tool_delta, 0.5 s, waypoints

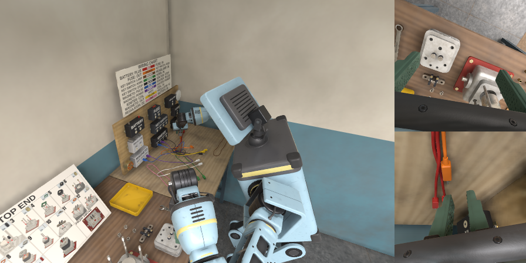R -117 826 1344, -16 84 52, -96 0 -29, 20. L -25 642 427, 0 100 0, -20 0 -98, 110. Base. Camera 870, 2 52 85, 100 -4 0

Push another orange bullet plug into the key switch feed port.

R501495535496496493500 L500500500 B500500500
